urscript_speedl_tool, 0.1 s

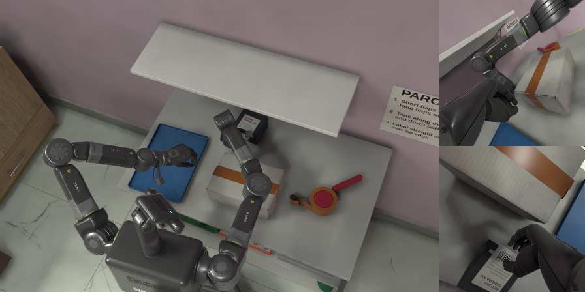R -110 1772 1059, 37 69 62, -35 72 -60, 30, tips 15 25 124, 21 70 125, 4 69 125, -12 70 122, -28 70 109. L -303 1685 894, 31 94 13, -86 34 -37, 0, tips 15 -42 124, 21 -57 125, 4 -53 125, -13 -54 122, -28 -56 110. Base. Camera 1856, -10 86 50, 99 11 0

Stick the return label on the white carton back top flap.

speedl(in_tool([0.000, 0.000, 0.000, 0.00, 0.00, 0.00]), a=5) # right
rq_move(195) # right
set_thumb([0.000, 0.000, 0.000]) # right
set_index([0.000, -0.016, 0.000]) # right
set_middle([0.000, -0.017, 0.000]) # right
set_ring([0.000, -0.018, 0.000]) # right
set_little([0.000, -0.018, 0.000]) # right
speedl(in_tool([0.000, 0.000, 0.000, 0.00, 0.00, 0.00]), a=5) # left
rq_move(193) # left
set_thumb([0.000, 0.021, 0.000]) # left
set_index([0.000, 0.000, 0.000]) # left
set_middle([0.000, -0.013, -0.008]) # left
set_ring([0.010, 0.014, -0.011]) # left
set_little([0.000, -0.020, 0.000]) # left
set_base([0.000, 0.000, 0.00])
